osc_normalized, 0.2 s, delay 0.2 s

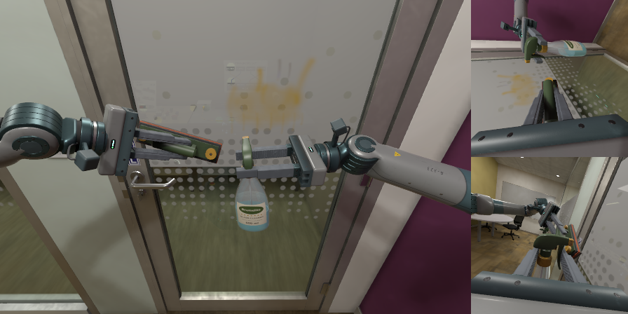R 554 -14 441, 0 100 -8, 99 1 13, 52. L 595 125 457, 53 -75 -40, -28 29 -91, 24. Base. Head 0 30. Camera 146 0 695, 86 0 -50, 0 -100 0

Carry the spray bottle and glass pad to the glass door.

[0.000, 0.000, 0.000, 0.000, 0.000, 0.000, 0.23, 0.031, -0.006, 0.078, 0.046, -0.069, -0.020, 1.00, 0.000, 0.000, 0.000, 0.000, 0.000]
